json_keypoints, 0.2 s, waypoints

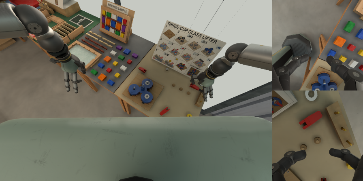R 433 -419 91, 0 0 -100, -86 -51 0, 46, tips 0 -32 129, 23 103 129, 0 31 131, -23 100 131. L 446 310 224, 0 0 -100, 97 -22 0, 39, tips 0 29 145, 23 -102 129, 0 -27 146, -23 -102 129. Base. Camera 115 -1 723, 42 0 -91, -1 -100 0
{"right": {"points": [432.6, -418.6, 211.3, 460.8, -401.8, 91.3, 404.4, -435.4, 91.3], "thumb": [0.0, -32.2, 128.7], "index": [23.0, 102.7, 129.1], "middle": [0.0, 31.2, 131.2], "ring": [-23.0, 100.4, 131.2]}, "left": {"points": [445.7, 310.0, 343.8, 474.8, 303.0, 223.9, 417.6, 316.1, 223.7], "thumb": [0.0, 29.2, 144.6], "index": [23.0, -102.4, 129.2], "middle": [0.0, -27.2, 146.1], "ring": [-23.0, -102.2, 129.0]}, "base": [0.0, 0.0, 0.000]}

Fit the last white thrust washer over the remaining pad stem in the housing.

{"right": {"points": [453.2, -465.4, 204.4, 477.0, -442.8, 84.4, 429.3, -487.7, 84.4], "thumb": [0.0, -32.3, 128.7], "index": [23.0, 102.1, 129.3], "middle": [0.0, 30.9, 131.1], "ring": [-23.0, 102.9, 128.6]}, "left": {"points": [446.0, 310.1, 343.4, 475.3, 303.1, 223.5, 417.7, 316.3, 223.2], "thumb": [0.0, 29.7, 144.6], "index": [23.0, -102.2, 129.7], "middle": [0.0, -28.2, 146.0], "ring": [-23.0, -102.3, 128.9]}}
